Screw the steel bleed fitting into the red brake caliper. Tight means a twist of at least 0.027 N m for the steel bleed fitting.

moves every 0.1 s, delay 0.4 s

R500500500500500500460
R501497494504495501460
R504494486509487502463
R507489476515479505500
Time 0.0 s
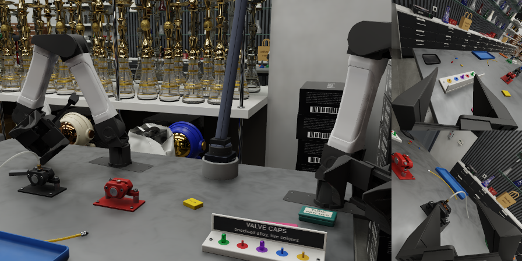C514 R407559484511509401438423486075 L563557402417516447445484582075

R511486469520473506500
R513484465522469506500
R513483464522468505500
R516485463521471507500
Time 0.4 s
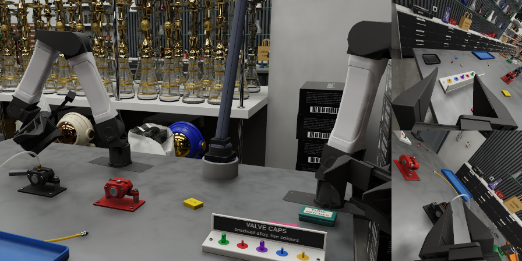C514 R409558482523516404441423474024 L563557402417516447445484582075

R523486463522477506500
R534488465523482503500
R537495466522484503500
R538505465521484504500
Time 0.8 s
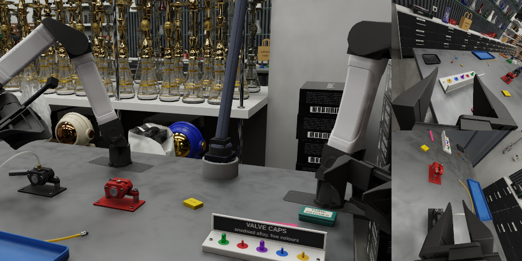C514 R414555471561543433476430433024 L563557402417516447445484582075

R539513464520484506500
R539519464519485507500
R538523466516486509500
R536528469515487509500
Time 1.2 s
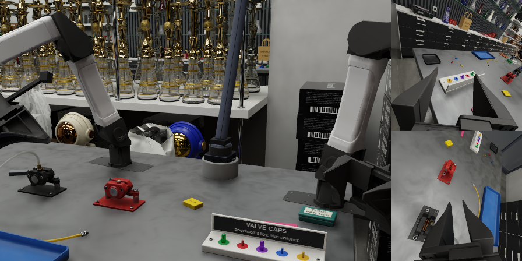C514 R422555458567567468513447416024 L563557402417516447445484582075

R535533471514488509500
R533539472512490509500
R532542475509493509500
R527538478505496508500
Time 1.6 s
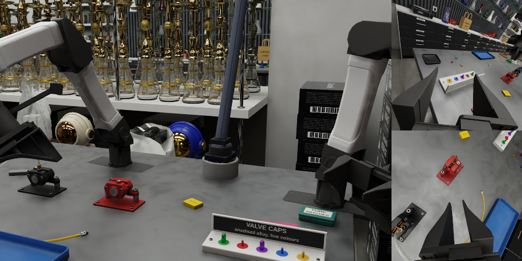C514 R432563445558581498542467415024 L563557402417516447445484582075

R521531480502497507500
R513520485500498505500
R505510491
hold
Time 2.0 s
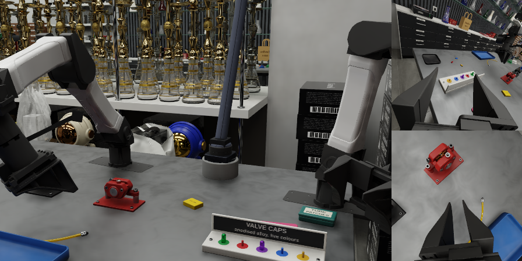C514 R441576434544589515558484420024 L563557402417516447445484582075

R500501497
hold
R499496493498504501500
R501494486496507501500
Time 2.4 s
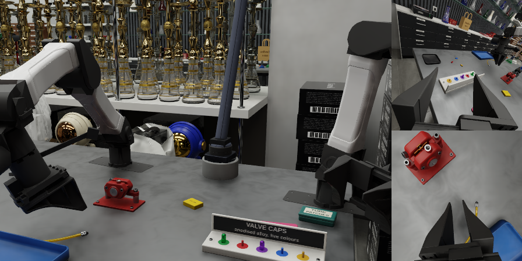C514 R446582430537592515561488421024 L563557402417516447445484582075

R502494477494510502500
R504495471493512501500
R506496472494512501500
R505498476495510500500
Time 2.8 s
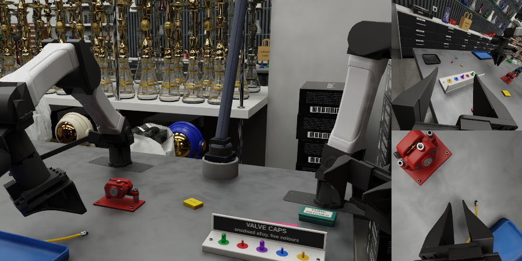C514 R446583428537592513556489418024 L563557402417516447445484582075

R504499483496507500500
R501500490498504500500
hold
hold
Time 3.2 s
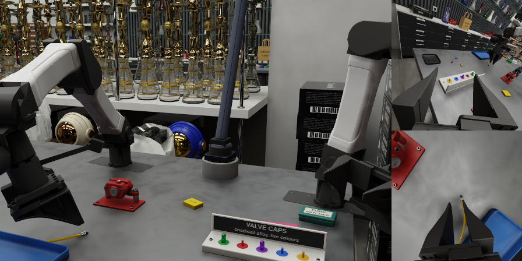C514 R447585419535594501542485410024 L563557402417516447445484582075

R501504497500501500494
R502507498500500500500
R503509498500498500500
R503511497500498500500
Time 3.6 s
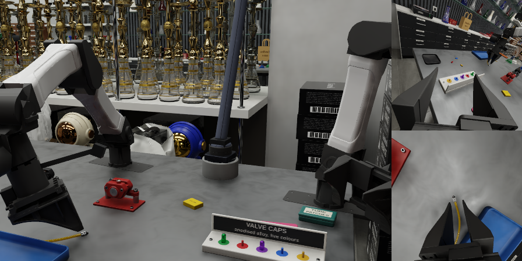C514 R448586416535594497536484408024 L563557402417516447445484582075

R503512496500499500500
R502511496
R501513493
hold
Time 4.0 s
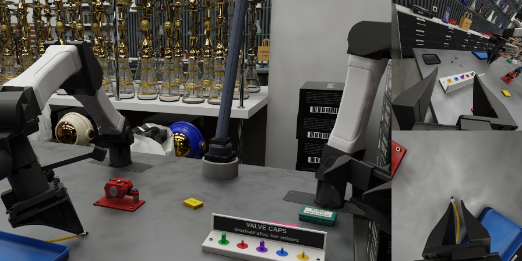C514 R449587415535594497536484408018 L563557402417516447445484582075

hold
R499515489
hold
hold
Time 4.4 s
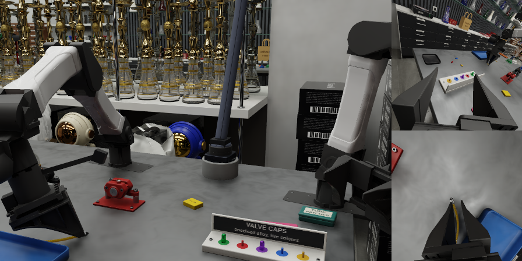C514 R449588414535594496534483408018 L563557402417516447445484582075

hold
hold
hold
hold
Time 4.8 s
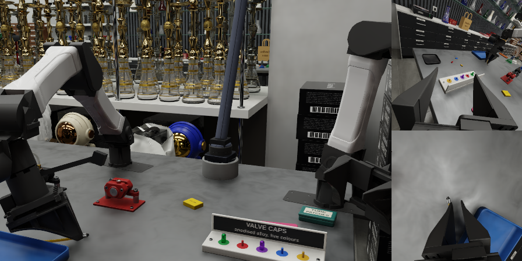C514 R449588410535593490531479407018 L563557402417516447445484582075

hold
hold
R500514497501501501500
hold
